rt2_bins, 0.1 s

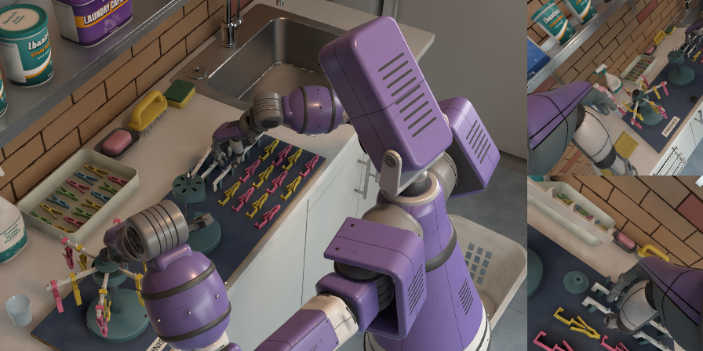R 540 -235 101, 0 1 -100, 100 -2 0, 17, tips 16 31 124, 24 63 126, 6 63 125, -10 40 66. L 329 399 449, 0 0 -100, -92 39 0, 90, tips 15 6 124, 23 -99 125, 6 -99 125, -10 -40 66. Base. Camera -263 1072 1477, 35 -65 -68, -88 -48 1

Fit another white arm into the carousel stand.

0 131 126 123 127 128 127 208 128 128 128 128 128 128 128 128 128 128 128 128 128 128 128 128 128 128 16 128 128 128 128 128 128 128 128 128 128 128 128 128 128 128
